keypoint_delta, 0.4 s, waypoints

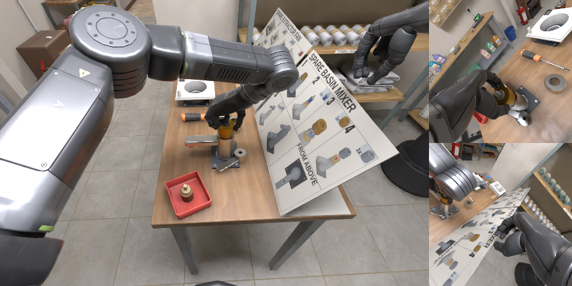R 304 214 376, 0 100 0, -28 0 96, 10, tips 15 34 124, 24 60 125, 6 59 125, -10 41 66, -22 39 59. L 30 407 439, 0 100 0, 97 0 -26, 41, tips 15 -19 124, 23 -76 125, 6 -75 125, -10 -40 64, -21 -39 57. Base. Head 13 46. Camera 546, -1 74 67, 100 1 0

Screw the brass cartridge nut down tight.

R499499499499500505502500497t500500500i499499499m500500500r500500500l500500500 L499500501458499473544499527t503460485i498522494m499521493r500500496l500500497 B500500500
